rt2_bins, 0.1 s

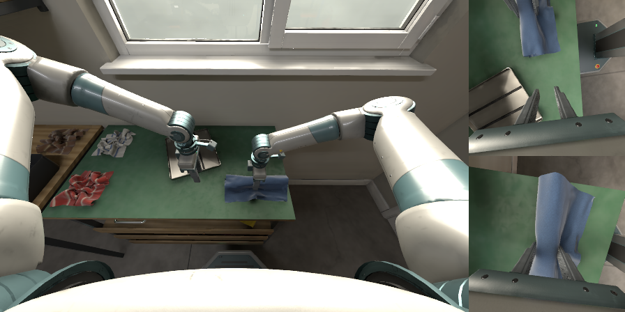R 492 -99 17, 0 0 -100, -100 2 0, 51. L 465 151 131, 0 -1 -100, -100 1 0, 39. Base. Head 0 52. Camera 131 0 690, 61 0 -79, 0 -100 0

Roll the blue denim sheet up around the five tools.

0 128 128 128 128 128 128 155 128 128 128 128 128 128 178 128 128 128 128 128
